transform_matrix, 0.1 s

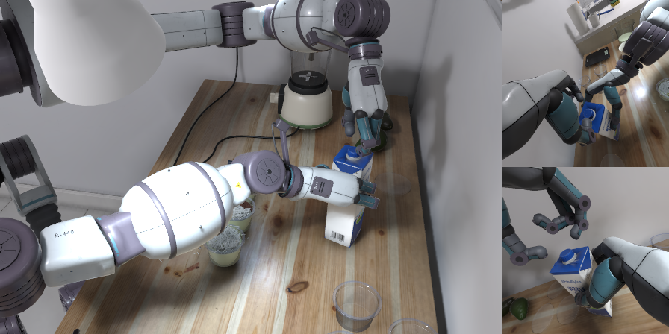R 545 638 150, -33 74 -58, 91 41 0, 61, tips 21 16 153, 30 97 155, 6 98 154. L 541 645 253, -1 -1 -100, -91 42 0, 27, tips 24 -25 134, 24 -92 136, 9 -54 94. Camera 1114 0 815, -67 45 -60, 56 83 0
right matrix: -0.235 0.914 -0.331 0.545 0.532 0.406 0.743 0.638 0.813 -0.002 -0.582 0.150; gripper: 0.061; thumb: 0.021 0.016 0.153; index: 0.030 0.097 0.155; middle: 0.006 0.098 0.154
left matrix: -0.419 -0.908 -0.007 0.541 -0.908 0.419 -0.006 0.645 0.008 0.004 -1.000 0.253; gripper: 0.027; thumb: 0.024 -0.025 0.134; index: 0.024 -0.092 0.136; middle: 0.009 -0.054 0.094

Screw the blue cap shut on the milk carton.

right matrix: -0.235 0.914 -0.331 0.545 0.532 0.406 0.743 0.639 0.813 -0.001 -0.582 0.150; gripper: 0.046; thumb: 0.021 0.031 0.151; index: 0.030 0.088 0.154; middle: 0.006 0.092 0.154
left gripper: 0.068; thumb: 0.024 -0.001 0.153; index: 0.027 -0.120 0.155; middle: 0.007 -0.085 0.145
